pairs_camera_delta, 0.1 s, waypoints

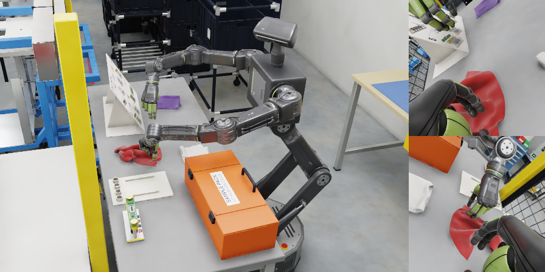R -241 -108 2167, -3 83 55, -9 55 -83, 39, tips 15 20 124, 24 74 125, 6 74 126, -10 40 66, -21 39 59. L -236 91 2064, -4 83 56, 37 53 -77, 25, tips 15 -27 124, 24 -67 125, 6 -67 125, -10 -40 66, -21 -39 60. Base. Camera 1257, 3 -83 -55

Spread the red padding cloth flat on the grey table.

R: position x=+0 y=+0 z=-1 rotation rx=-0.5 ry=+0.6 rz=+0.6 grip=+1 thumb thumb_x=+0 thumb_y=+0 thumb_z=+0 index index_x=+0 index_y=+0 index_z=+0 middle middle_x=+0 middle_y=+1 middle_z=+0 ring ring_x=+0 ring_y=+1 ring_z=-1 little little_x=+0 little_y=+0 little_z=+0 | L: position x=+0 y=-1 z=+0 rotation rx=+0.0 ry=+0.5 rz=+0.2 grip=+11 thumb thumb_x=+0 thumb_y=+5 thumb_z=+0 index index_x=+0 index_y=-4 index_z=+0 middle middle_x=+0 middle_y=-4 middle_z=+0 ring ring_x=+0 ring_y=+0 ring_z=-1 little little_x=+0 little_y=+0 little_z=+0 | base forward=+0 left=+0 turn_left=+0.0
